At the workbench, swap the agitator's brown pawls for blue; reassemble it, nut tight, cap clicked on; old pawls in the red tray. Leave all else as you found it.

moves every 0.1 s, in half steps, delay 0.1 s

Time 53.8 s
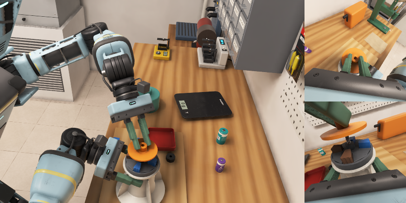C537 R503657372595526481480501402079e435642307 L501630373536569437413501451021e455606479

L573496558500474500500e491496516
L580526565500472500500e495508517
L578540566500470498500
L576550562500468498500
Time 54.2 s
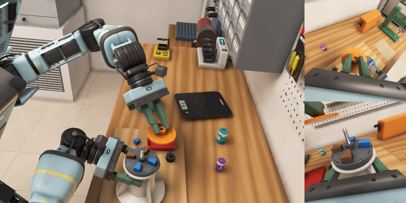C537 R503657372595526481480501402079e435642307 L513625383544569443421500439021e454605481

L573554560500466500500
L571558559502466500500
L567562559502466500500
L564564556500466498500
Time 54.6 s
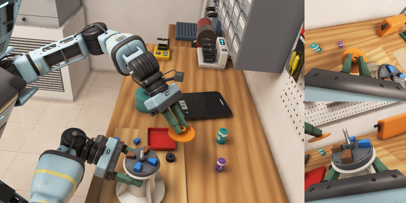C537 R503657372595526481480501402079e435642307 L532638398558569458441501420021e454610483

L562568554500466498500
L560574553500466500500e512520486
L555576549500468500500
L548578542502472500500
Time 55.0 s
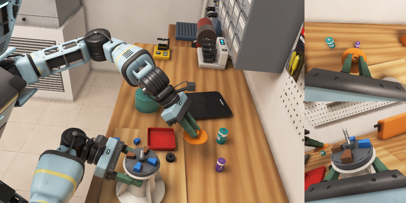C537 R503657372595526481480501402079e435642307 L546653410567569474463500407021e456615481

L541582538502474500500
L529574525500480500500
L515560516500486500500
L505544507
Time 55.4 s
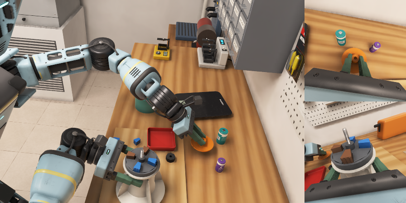C537 R503657372595526481480501402079e435642307 L555671418571569488482501402021e459623477

L500530502500498498521
L500516500
hold
hold
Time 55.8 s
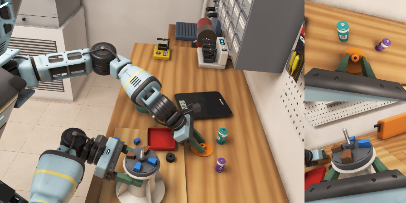C537 R503657372595526481480501402079e435642307 L555678420572569490485501401042e460626476

L498500498
hold
L500500500
hold
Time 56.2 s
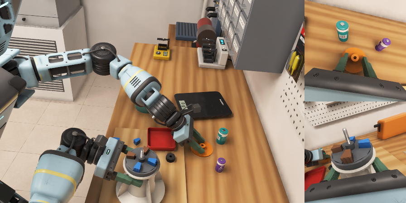C537 R503657372595526481480501402079e435642307 L555678419572569490485501401042e460626476

hold
L484484503500502502500e494480511
L464464502503508504497e486468527
L447444499510524510500
L436436493517542517500
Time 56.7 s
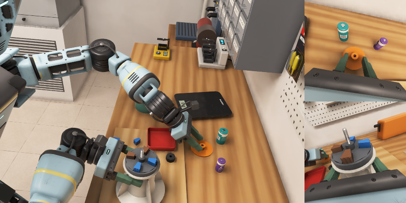C537 R503657372595526481480501402079e435642307 L552674420571569488482502402039e459623479

L436426483520554519500
L437428476520562521500
L442430471516566520500
L446432469513566518496
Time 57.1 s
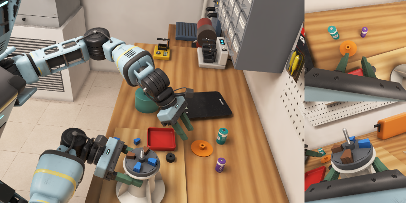C537 R503657372595526481480501402079e435642307 L538659416554581475447510416039e454614485

L447434466509566515500
L447436465504566513500
L447440463502568510500
L446440459497568509500
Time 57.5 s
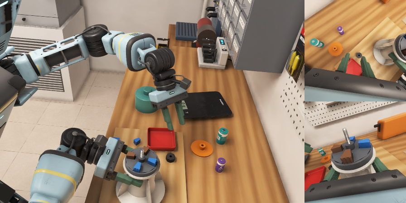C537 R503657372595526481480501402079e435642307 L526645409528588461412507453035e455611482

L443440453493568507500
L442446445491566506500
L442468435487562504500e516498455
L445492430487554504500e515504457
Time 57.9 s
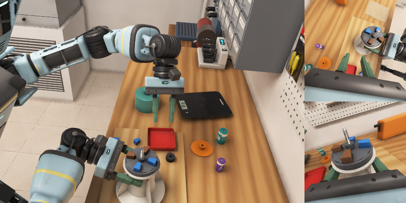C537 R503657372595526481480501402079e435642307 L513632399500586450400501502035e458609474

L460514446490536504500
L480526465494518501500
L493520485
L499508496
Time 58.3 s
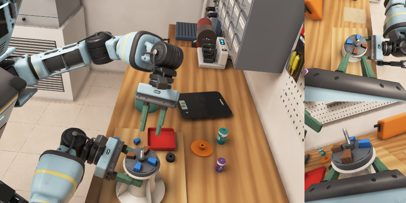C537 R503657372595526481480501402079e435642307 L504633387483582446405500531035e461611468

hold
hold
L496514490
L493528483
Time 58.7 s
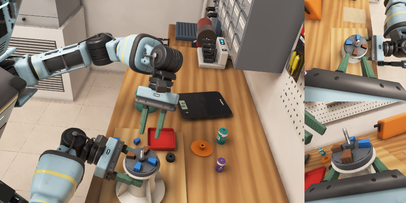C537 R503657372595526481480501402079e435642307 L504634386483582446405501531035e461612468

L493532481
L493526485
L496520487
L496518489
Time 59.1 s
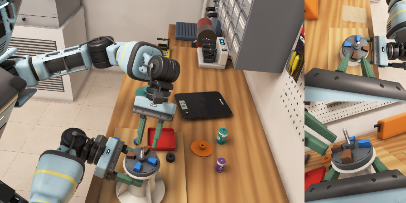C537 R503657372595526481480501402079e435642307 L503641382483582446405500531035e461614467

hold
L500504498
hold
L500500500500500500465
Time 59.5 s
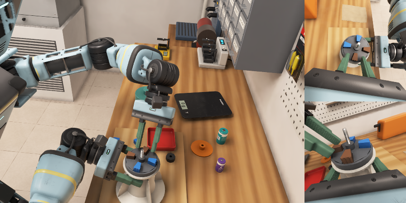C537 R503657372595526481480501402079e435642307 L502643381483582446405500531035e462615467

hold
hold
hold
hold
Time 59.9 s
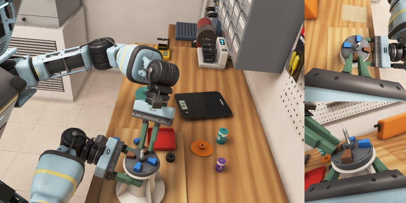C537 R503657372595526481480501402079e435642307 L502643381483582446405501531016e462615467

hold
L500480500500498502500
L503464508502490502500
L516470536508472501500
L530490568514452500500
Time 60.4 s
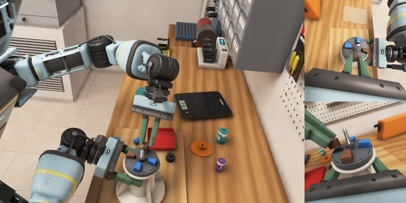C537 R503657372595526481480501402079e435642307 L503638383486583446403499525016e461613467

L539516583514436500500
L539538583514428500500e469490568
L536552579510426498500e467494567
L535554575505424495500
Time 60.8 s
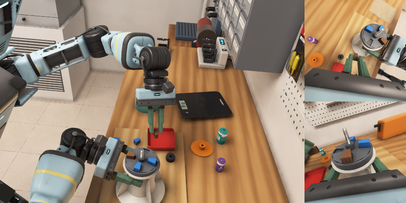C537 R503657372595526481480501402079e435642307 L510641398507588453401499483016e456610480

L533560571501424494500
L530566568497424492500
L529572562492428491500
L526576554488436490500
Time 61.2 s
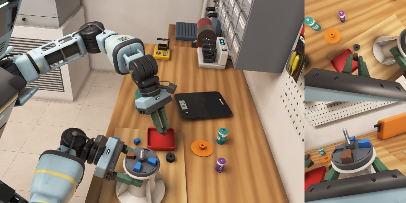C537 R503657372595526481480501402079e435642307 L518656416538587468432503427016e449612492

L516570536490454492500
L507556517493472495500e497518509
L503544506497486496500e502508500
L500536502500494498510
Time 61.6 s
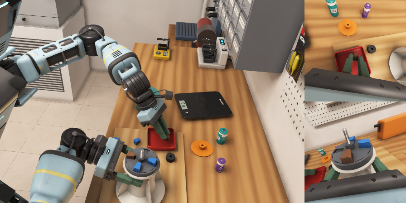C537 R503657372595526481480501402079e435642307 L521671422551582476457501410016e447618497

L500522500
hold
hold
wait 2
L492480503
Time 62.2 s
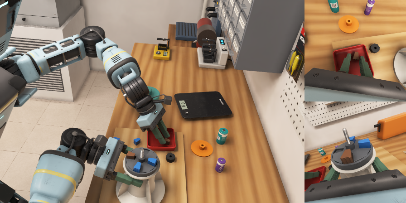C537 R503657372595526481480501402079e435642307 L521674422552582477458501409026e448619497

L479460508500500502503
L459446509503494508500
L441442510506484513500
L424450505507478517500
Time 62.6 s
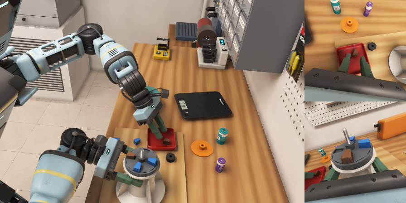C537 R503657372595526481480501402079e435642307 L516667424551583479460501409029e445616499

L413462501506474521504e490464500
L410472497506474523500
L408480494506474523500
L405490492504472524500
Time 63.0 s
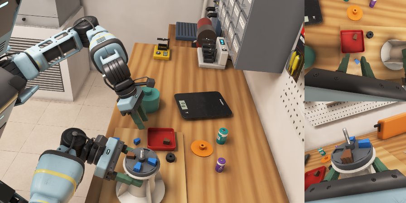C537 R503657372595526481480501402079e435642307 L499658424541591490476500403033e443609499

L405500490504472524500e502476487
L411520491504476522500
L425536491501480518500
L457544495500486514500
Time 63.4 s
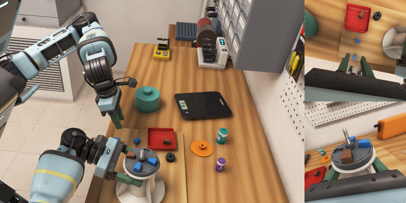C537 R503657372595526481480501402079e435642307 L479658422527596499496500400033e443605497

L489540498
L502526500
hold
hold
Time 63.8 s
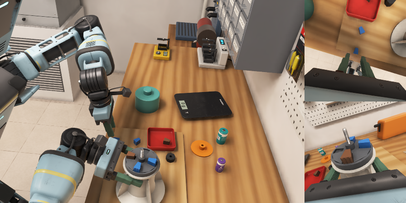C537 R503657372595526481480501402079e435642307 L473666421521598501502501400033e445608496

hold
L504518497
L508534497
L508536499
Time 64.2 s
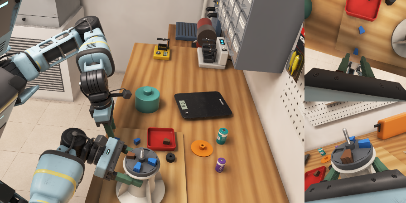C537 R503657372595526481480501402079e435642307 L474669421521598501502501400033e445609496

L506528499500498500500e506508497
L506524499e504502497
L504520499
L502512500
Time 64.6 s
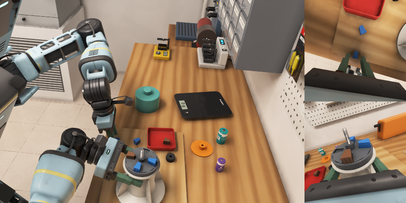C537 R503657372595526481480501402079e435642307 L475674421521598501503501400033e447611495

hold
hold
L500500500500500500467
hold
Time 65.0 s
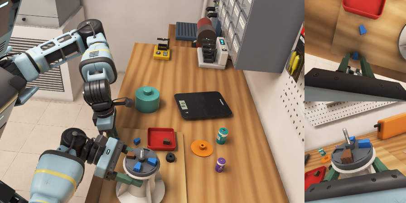C537 R503657372595526481480501402079e435642307 L476676421521598501503501400031e447611495

hold
hold
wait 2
L500476500500504500500
L504448497502510502500
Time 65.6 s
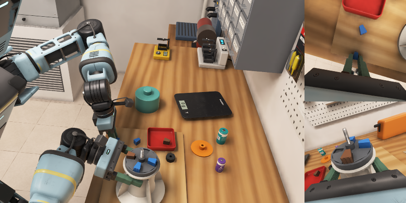C537 R503657372595526481480501402079e435642307 L476676421521598501503501400016e447611495

L512424486507532505500
L521412470513558506500
L531412456516576507500e517456448
L538420449516584509500e523460435
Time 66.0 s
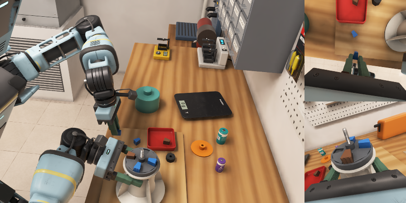C537 R503657372595526481480501402079e435642307 L478661418519598501478506403016e448605491

L541428444514588512500e526470430
L541434442514590510500e526478427
L542440440512590510500e526484418
L546444437510590510500e524488415
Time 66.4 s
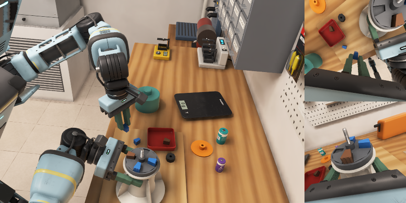C537 R503657372595526481480501402079e435642307 L486644406512599503423511437016e453598476

L551450432508590511500e522490403
L552458428508586511500
L551486430506576509500
L545514442503562506500
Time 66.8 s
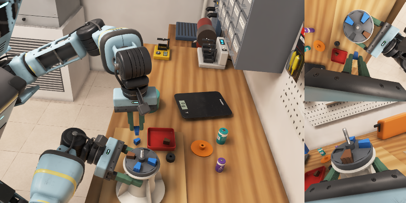C537 R503657372595526481480501402079e435642307 L496633391504600504400504500016e458596454

L527532467501540504500
L510536490500518500500
L502524502500506500500
hold
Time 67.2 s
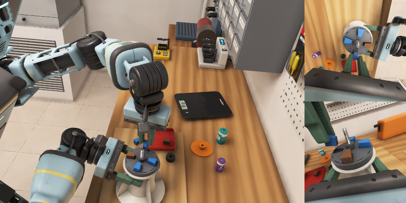C537 R503657372595526481480501402079e435642307 L502637383502600505405500530016e460601443

hold
L502506498
L503512495500498500500
L503514495
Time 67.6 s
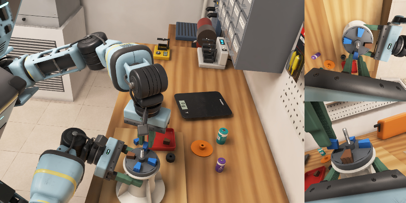C537 R503657372595526481480501402079e435642307 L503639383502600504405500532016e461601443

L502510498
L500506498496500501500
L498504498494500501500
L498502498494500501500
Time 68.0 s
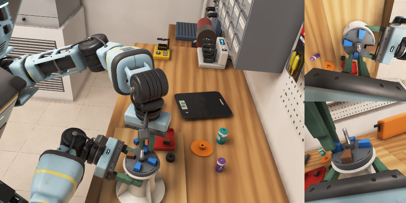C537 R503657372595526481480501402079e435642307 L503642382502600504405501531016e461603443

L499502496492500503500
L500504498485500505500
L500506500477500508500
L500506502473500509500
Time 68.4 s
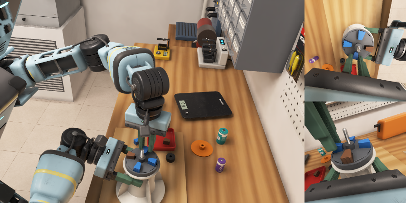C537 R503657372595526481480501402079e435642307 L503642382500600496405501531016e462604447

L500506502475500508500
L500504502485500505500
hold
hold
